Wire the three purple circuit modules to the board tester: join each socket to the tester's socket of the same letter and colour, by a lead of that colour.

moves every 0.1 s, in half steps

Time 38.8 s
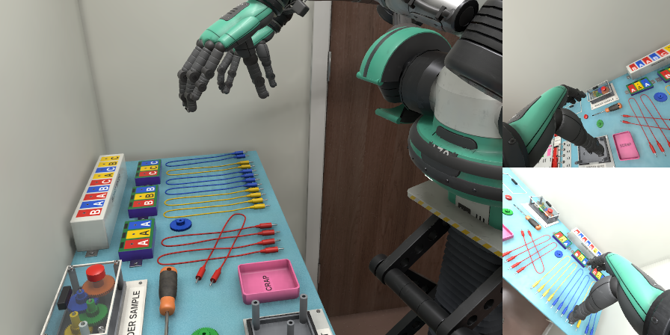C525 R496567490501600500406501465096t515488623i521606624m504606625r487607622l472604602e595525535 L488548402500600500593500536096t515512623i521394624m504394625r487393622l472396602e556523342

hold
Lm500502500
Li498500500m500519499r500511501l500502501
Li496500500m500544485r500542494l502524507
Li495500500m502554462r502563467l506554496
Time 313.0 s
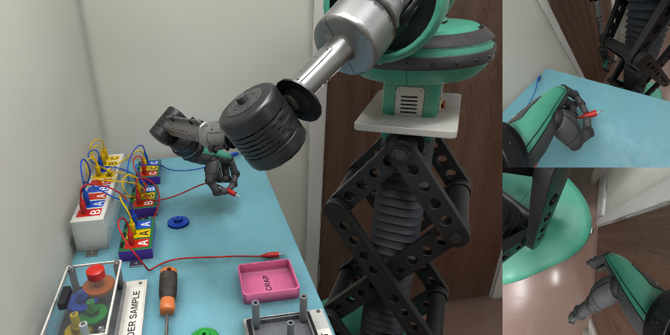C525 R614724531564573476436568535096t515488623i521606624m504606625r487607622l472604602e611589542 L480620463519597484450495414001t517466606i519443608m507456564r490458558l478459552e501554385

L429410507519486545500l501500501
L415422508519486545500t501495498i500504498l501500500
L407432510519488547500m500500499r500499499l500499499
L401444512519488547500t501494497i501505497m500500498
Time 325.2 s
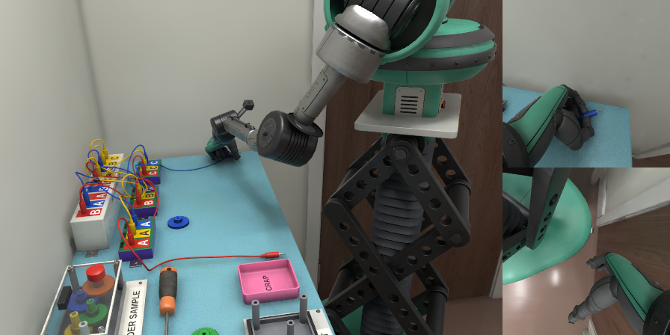C525 R614724531564573476436568535096t515488623i521606624m504606625r487607622l472604602e611589542 L480638549533589530567500426000t518465605i519444607m506457569r490460561l479460555e514580439

Lm500500497l500500498
L500496500m500500497r500499497l500500498
L500486498500500502500
L498466496497502508500m500500497r500499498l500499498
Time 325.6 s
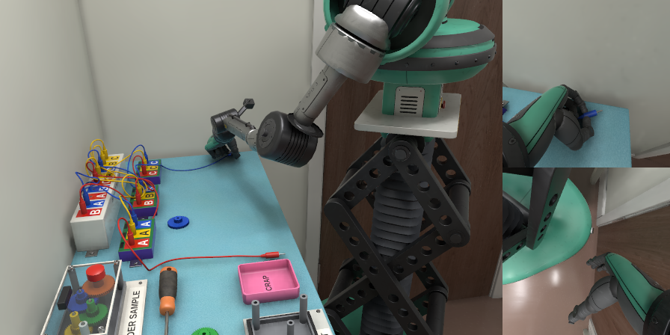C525 R614724531564573476436568535096t515488623i521606624m504606625r487607622l472604602e611589542 L480636548532590530567500426000t518465606i519443608m506457565r490459558l479460552e514581439

L496448494495506514500t500497499i500503499m500499498r500499498
L489428483492510524500r500499499
L478414468492512532500m500499500l500499500
L461408451490514537500t501496498i501504497
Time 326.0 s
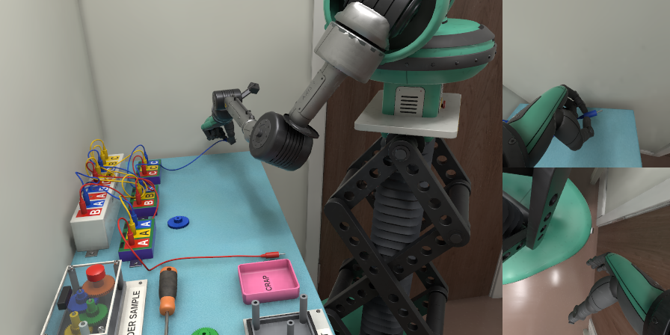C525 R614724531564573476436568535096t515488623i521606624m504606625r487607622l472604602e611589542 L476620543516596523561509421001t517465606i518443608m506455564r490458556l478459551e511579433

L450410437487518541500t501495498i501505497r499499500
L441418424485518543500t501494497i501506497m500500499
L434430413485518545500t501493497i501506497
L430442409487518545500
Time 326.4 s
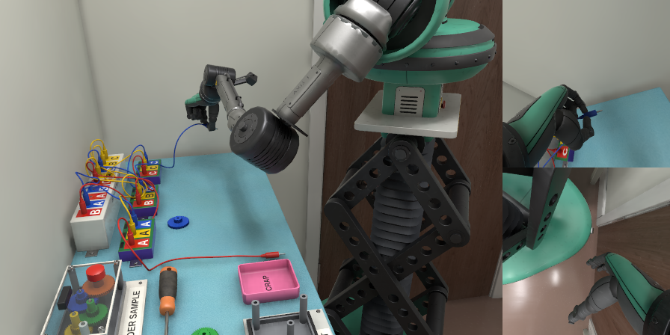C525 R614724531564573476436568535096t515488623i521606624m504606625r487607622l472604602e611589542 L462604526487598513546518413000t518465606i519444608m506455563r489457556l478458551e503573420

L426452407487520545500t501493497i501507497e469454416
L426462405485518543500l500500499e478450414
L424468403485518543500t501494497i501506497r500499499
L420472403487518545500t501496498i501504498
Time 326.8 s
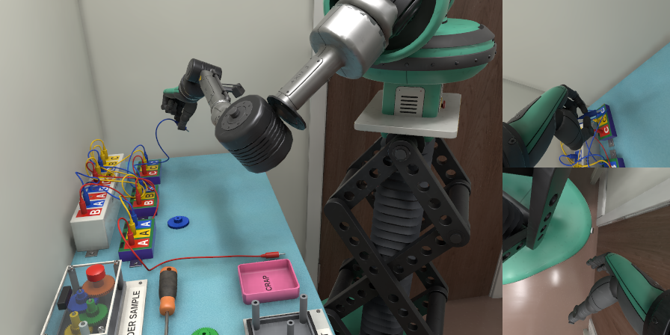C525 R614724531564573476436568535096t515488623i521606624m504606625r487607622l472604602e611589542 L445596506457590507527521406000t518465606i519444608m506455563r489457556l478458551e498564402

L420482403487518545500t501497499i501503498m500500501r500500501l501500501
L420488403485518543500m500500502r500501502l501501502
L418494402485518543500t500497499
L414502402487518545500m500500502r500501501
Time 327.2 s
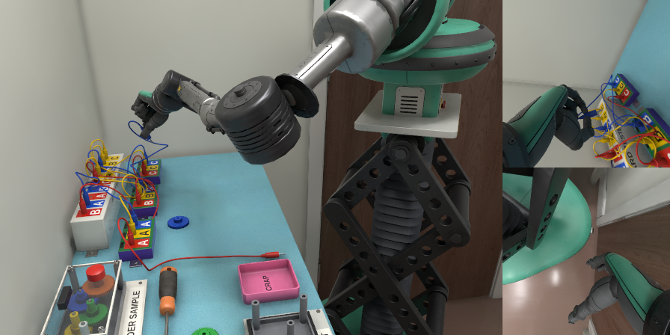C525 R614724530564573476436568535096t515488623i521606624m504606625r487607622l472604602e611589542 L427593485431573506508516402001t518465606i519443608m506455565r490458558l478459552e500553386

L414512404487518545500t500496498
L418522412487516541500
L427534425490514537500l501500501
L443542446492512532500t501497499
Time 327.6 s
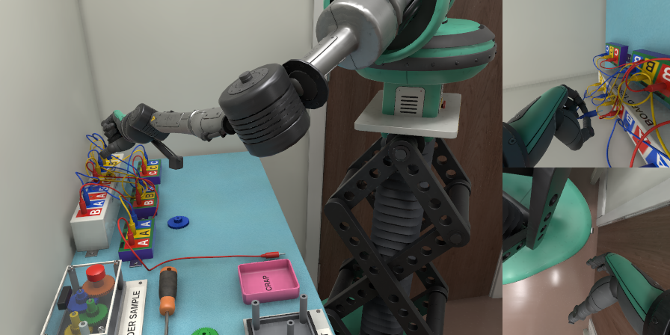C525 R614724530564573476436568535096t515488623i521606624m504606625r487607622l472604602e611589542 L410597468414550510493508401001t518465606i519443608m506455566r490458558l479459553e502547379

L464548472492510524500
L481542489495506514500
L492532497497502508500
L498518500
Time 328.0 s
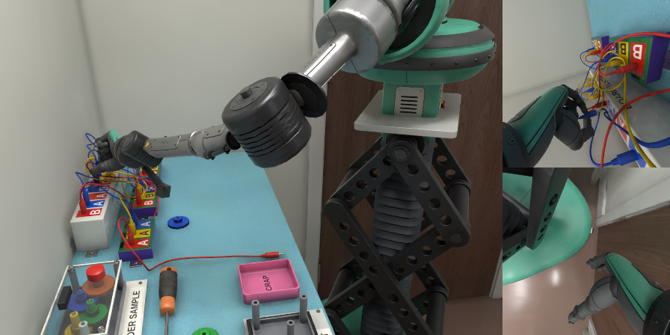C525 R614724531564573476436568535096t515488623i521606624m504606625r487607622l472604602e611589542 L406605465410542512488504401001t518465606i519443608m506455566r490458558l479459553e502552382

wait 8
L500498500
hold
hold
hold
L502508500
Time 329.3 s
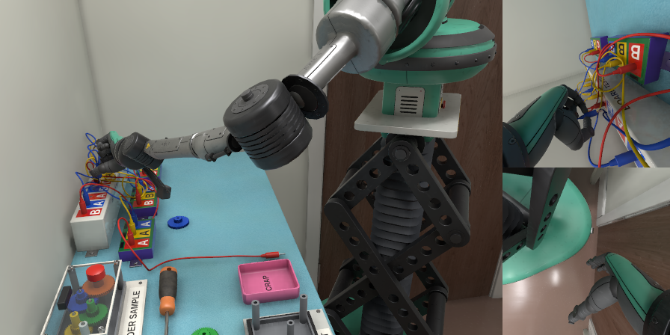C525 R614724531564573476436568535096t515488623i521606624m504606625r487607622l472604602e611589542 L406605465410542512489504401001t518465606i519443608m506455566r490458558l479459553e503553383

L502514498
L498514498
L492508495
L486504495
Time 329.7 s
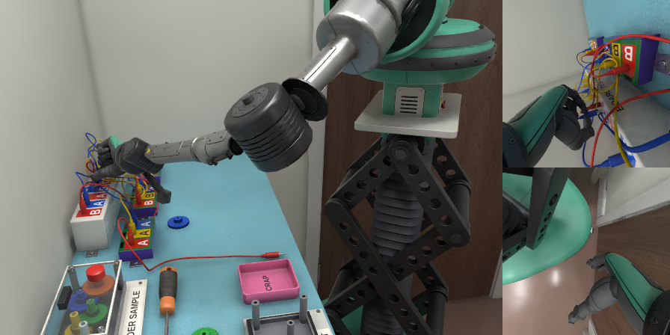C525 R614724530564573476436568535096t515488623i521606624m504606625r487607622l472604602e611589542 L406608465410542512489504401001t518465606i519443608m506455566r490458558l479459553e503554384

L478502495
L474500492
L474498492
L474498492
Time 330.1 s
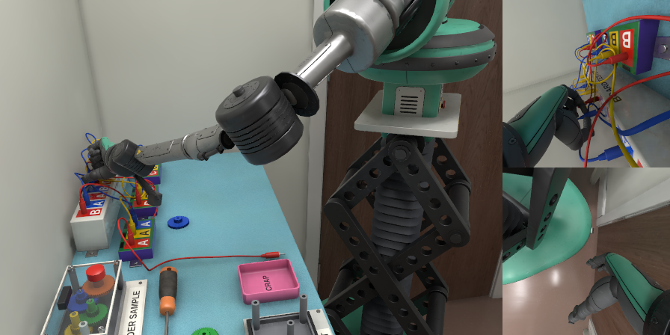C525 R614724531564573476436568535096t515488623i521606624m504606625r487607622l472604602e611589542 L401608463410542512489504401001t518465606i519443608m506455566r490458558l479459553e500552386

L476498494
hold
hold
L512500503
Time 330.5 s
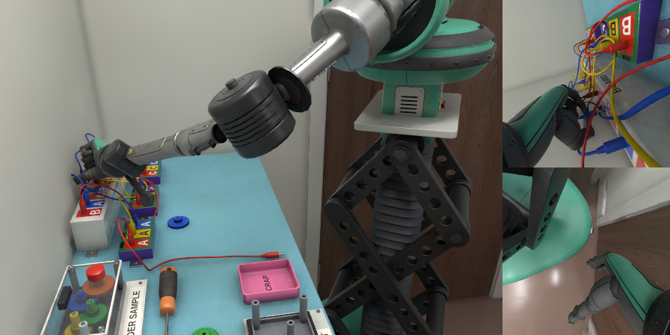C525 R614724531564573476436568535096t515488623i521606624m504606625r487607622l472604602e611589542 L397608463410542512489504401001t518465606i519443608m506455566r490458558l479459553e498551387

L524498504
L524500506
L516500503
L508500503
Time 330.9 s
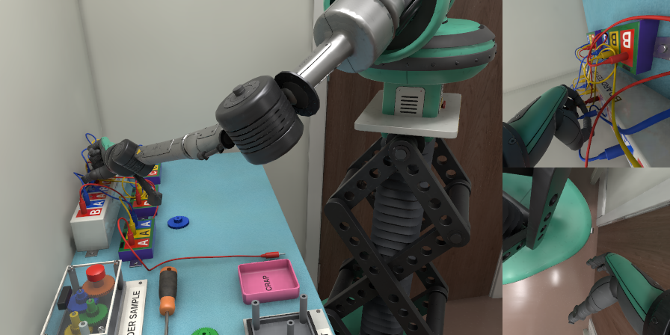C525 R614724531564573476436568535096t515488623i521606624m504606625r487607622l472604602e611589542 L402608463410542512489504401001t518465606i519443608m506455566r490458558l479459553e500552385

hold
hold
L500498500
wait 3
L494500494
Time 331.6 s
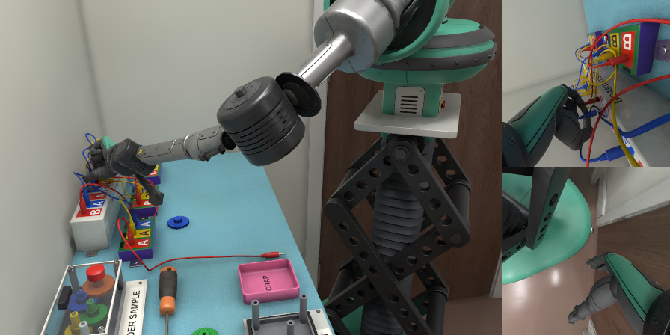C525 R614724531564573476436568535096t515488623i521606624m504606625r487607622l472604602e611589542 L402608464410542512489504401001t518465606i519443608m506455566r490458558l479459553e501553385

L489500489
L483500481
L483500477
L490500471
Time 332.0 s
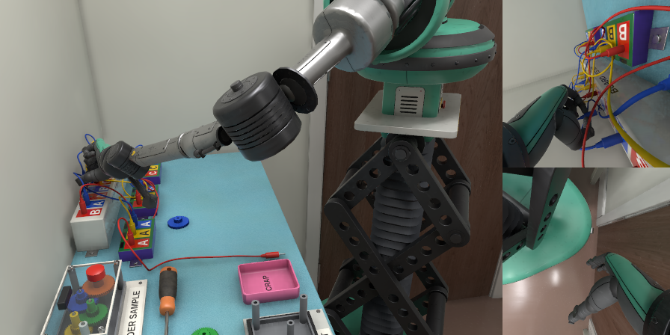C525 R614724531564573476436568535096t515488623i521606624m504606625r487607622l472604602e611589542 L399608460410542512489504401001t518465606i519443608m506455566r490458558l479459553e499551385

L496498474
L499500480
L501498492
L503500508
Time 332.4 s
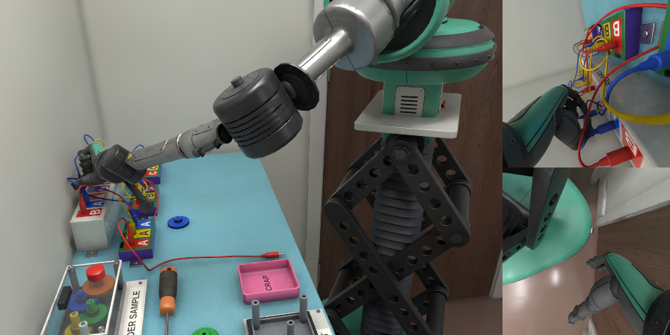C525 R614724531564573476436568535096t515488623i521606624m504606625r487607622l472604602e611589542 L399608456410542512489504401001t518465606i519443608m506455566r490458558l479459553e500549383

L505498522t499497499
L512500531t500497499
L516498529
L517500523
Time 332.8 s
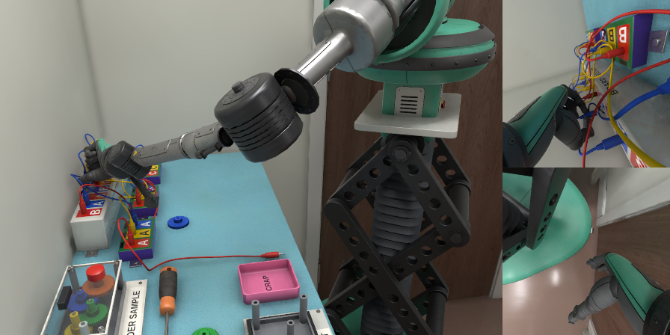C525 R614724531564573476436568535096t515488623i521606624m504606625r487607622l472604602e611589542 L400608461410542512489504401001t518465606i519443608m506455566r490458558l479459553e500551384

L511500515
L505500508
hold
hold
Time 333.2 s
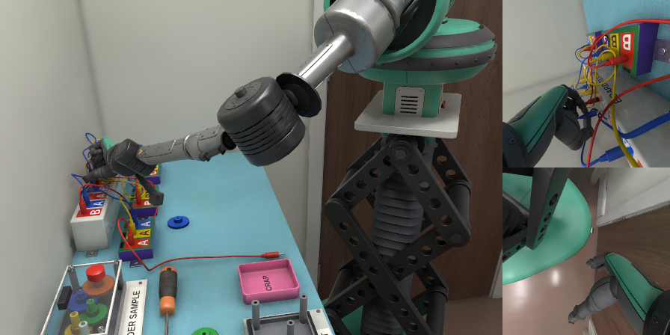C525 R614724531564573476436568535096t515488623i521606624m504606625r487607622l472604602e611589542 L402608464410542512489504401001t518465606i519443608m506455566r490458558l479459553e501553385

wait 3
L500500500
L500504500
L500510500
L500508500
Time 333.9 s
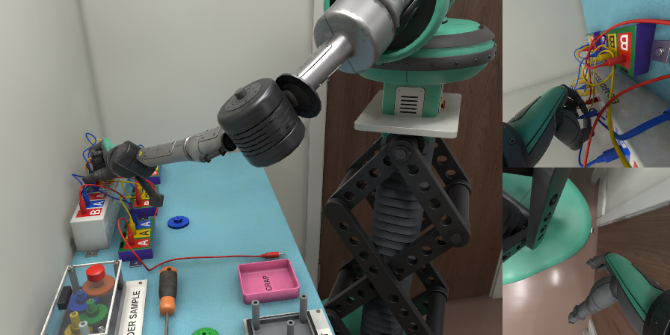C525 R614724531564573476436568535096t515488623i521606624m504606625r487607622l472604602e611589542 L402609464410542512489504401001t518465606i519443608m506455566r490458558l479459553e501553385

hold
hold
hold
hold
L500506500t501494497i501506497m500500501r500500501
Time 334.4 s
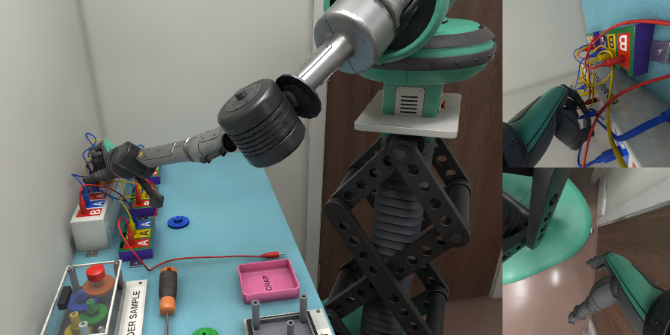C525 R614724531564573476436568535096t515488623i521606624m504606625r487607622l472604602e611589542 L402609464410542512489504401001t518465606i519443608m506455566r490458558l479459553e501554385

L500514500t501490495i501510495m500501500r500499500
L500518498t501489494i502511494m500500499r500499499l500500499
L500522496t502486493i503513493m500499498r500499498l500499498
L500526496t503484491i503515490m500499498r500500498
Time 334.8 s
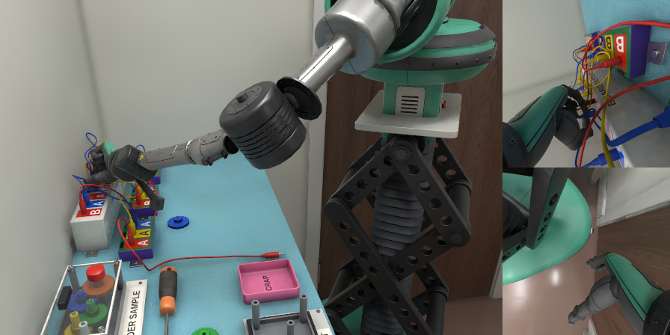C525 R614724531564573476436568535096t515488623i521606624m504606625r487607622l472604602e611589542 L402611464410542512489505401000t516464606i520443608m506455565r490457558l478459552e501555386

L498528496t504482490i502518488
L500530496t505480488i504519486m500500499r500500499
L500532496t506478487i505521485
L500532496t507478486i505522484m500500499
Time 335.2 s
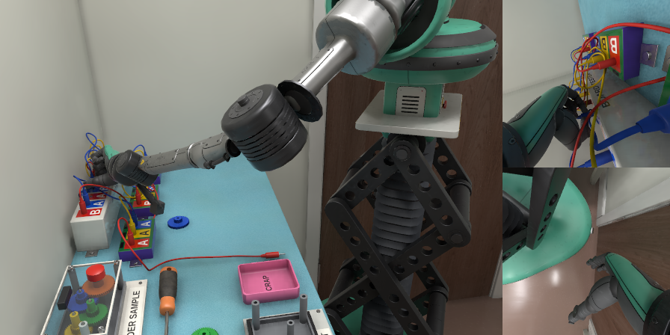C525 R614724531564573476436568535096t515488623i521606624m504606625r487607622l472604602e611589542 L402613464410541513489505401000t513464605i519443608m506455563r490457557l478458551e501556388

hold
hold
hold
hold
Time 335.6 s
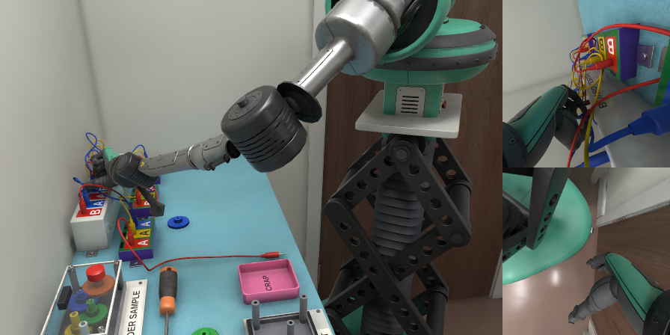C525 R614724530564573476436568535096t515488623i521606624m504606625r487607622l472604602e611589542 L402614464410542513488505401000t513463605i518443608m506455563r490457556l478458551e501557388

L500514496
L500506498
L500500500
L500494500
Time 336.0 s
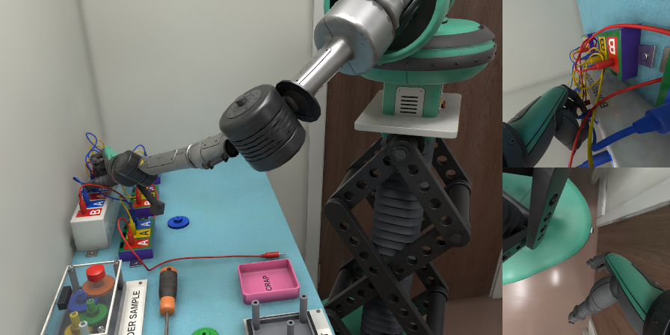C525 R614724531564573476436568535096t515488623i521606624m504606625r487607622l472604602e611589542 L402613464410542512489504401000t514464605i518444608m506455563r490457556l478458551e501556387

hold
Lt506478486i505521484r500499499l500500499
Lt505482490i504518488m500500499r500499498
Lt504486493i503514491m500499498l500499499
Lt504485492i503515490m500500499
Lt503488494i502512493
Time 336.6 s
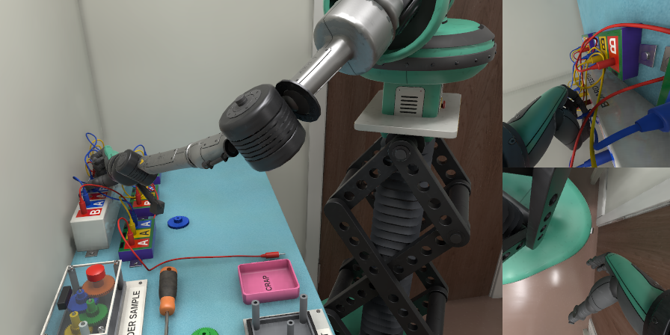C525 R614724531564573476436568535096t515488623i521606624m504606625r487607622l472604602e611589542 L402613464410542512489504401000t515464606i519444608m506454561r490456555l478457550e501556387

Lm500500501e506508500
Lt503487493i501514491r500500501l500501501
Lt502484491i498516489e508512501
Lt503482489i500518487
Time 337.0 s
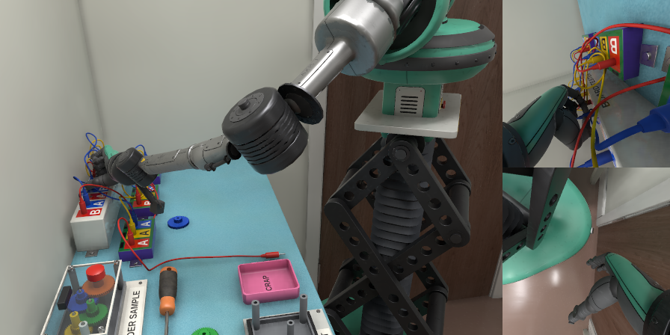C525 R614724531564573476436568535096t515488623i521606624m504606625r487607622l472604602e611589542 L402613464410542512489504401000t516464606i520444609m506454562r490457556l478458551e502557387

Lt504486493i502514491r500500499l501500500e510514503
Lt504488494i502512492
Le510514505
Lt503488494e512516505
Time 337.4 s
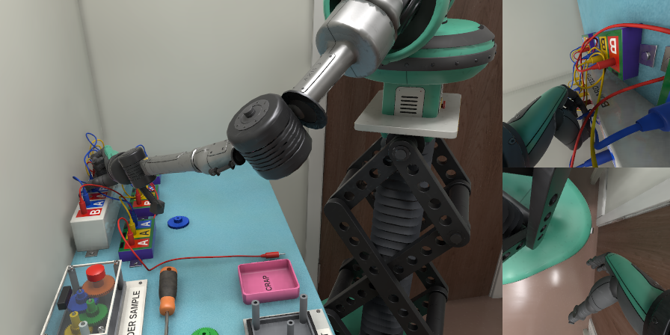C525 R614724531564573476436568535096t515488623i521606624m504606625r487607622l472604602e611589542 L402613464410542512489504401000t516464606i518444609m506454562r490457555l478458551e504560388

Lt503487493i503513492r499500500e512518505
L500498500t503488494i503512493e512518507
Le515522509
Le517524511
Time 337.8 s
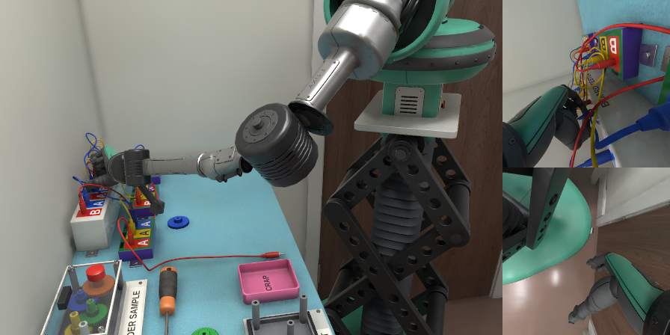C525 R614724531564573476436568535096t515488623i521606624m504606625r487607622l472604602e611589542 L402613464410542512489504401000t516464606i518444609m506454562r489457555l478458551e507564389

Lt503487493i503513492e519528515
Lt503488494i503512493e523534520
L498498500t503487493i503513492e528540528
Lt503484491i503515490e530544536
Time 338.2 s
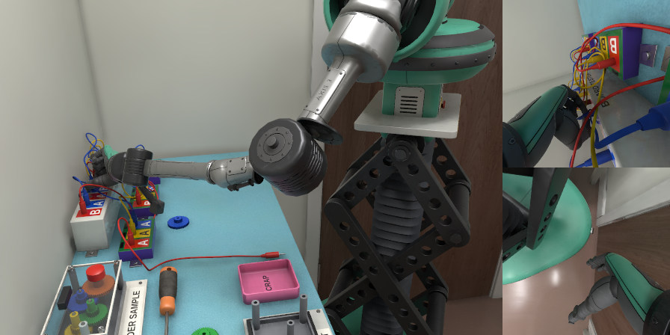C525 R614724531564573476436568535096t515488623i521606624m504606625r487607622l472604602e611589542 L402613464410543512488504401000t516464606i518444609m506454562r489457555l478458551e512571393

L498498498t503487493i503513492e533544544
Lt503491498i502509497m500501502r500501501l500500501e524532536
L500500498t501506510i498492509m500502506r500502504l500501503
Lt500523516i497476514m500501507r501502508l501501505
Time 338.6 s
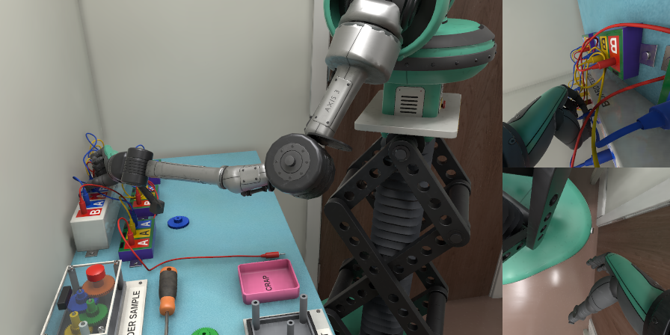C525 R614724531564573476436568535096t515488623i521606624m504606625r487607622l472604602e611589542 L402613464410542513488504401001t517465609i519443612m506456565r490458557l478459552e516578400

Lt499527514i496470512m500502508r500501505l501502505
Lt499523506i498475505m500500506
L498500506t499513502i498474502m500500504r500500502l500500502
L507494509t499506501i498474500l500500502
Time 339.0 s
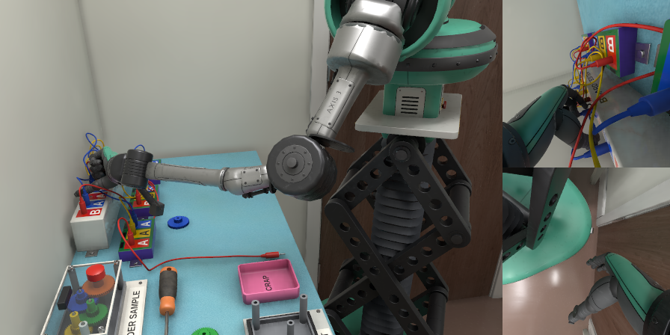C525 R614724530564573476436568536096t515488623i521606624m504606625r487607622l472604602e611589542 L402613462410542512488504401038t515493623i516424624m506457573r490459563l478460557e517578399

L522486507500500498500i498473498r500500502
L544468505501500490500i498472497r500500502
L566452498504502476500t499503499i498472495l501500501e520474435
L585446486504502464500t500502499i499476495r500501501
